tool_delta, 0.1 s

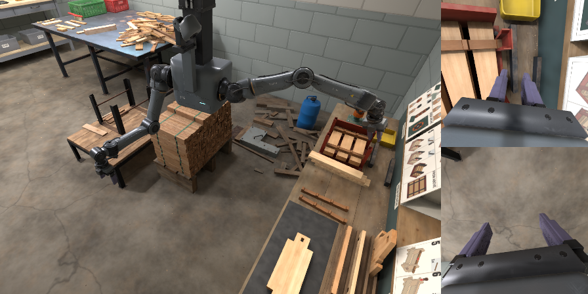R -666 1142 978, 0 100 0, 89 0 -45, 94. L 807 770 955, 41 91 -1, 65 -30 -70, 30. Base. Camera 1746, 1 66 75, 100 -2 0

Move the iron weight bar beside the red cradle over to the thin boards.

R500500500 L514509506499507480500 B500500500
